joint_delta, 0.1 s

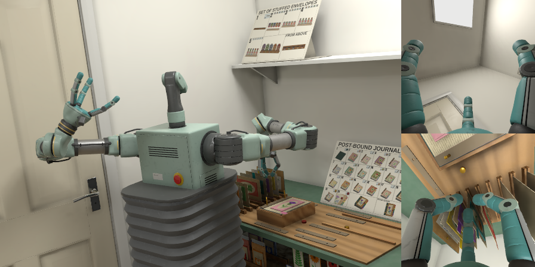R joints 85 22 -82 97 -137 117 103, 507 -62 172, 6 1 -100, -38 92 -2, 20, tips 0 -18 145, 15 9 145, -16 9 145. L joints 83 142 82 105 -82 86 -95, -262 79 680, 53 -39 75, 43 -64 -64, 142, tips 0 82 147, 71 -41 147, -71 -41 147. Torso joints 402. Base. Camera -1237 -1199 756, 74 64 -17, 64 -76 -11

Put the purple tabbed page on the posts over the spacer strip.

R543429486355577417197497t500500500i500500501m501500500 B500500500
